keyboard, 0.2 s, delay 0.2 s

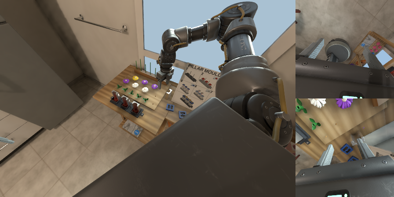R 109 497 481, 1 100 -3, 77 1 64, 66. L -605 447 40, 0 100 0, 24 0 97, 110. Base. Head -34 54. Camera 650, 0 81 59, 100 0 0

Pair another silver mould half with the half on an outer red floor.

R> d12 f16 w1 q2
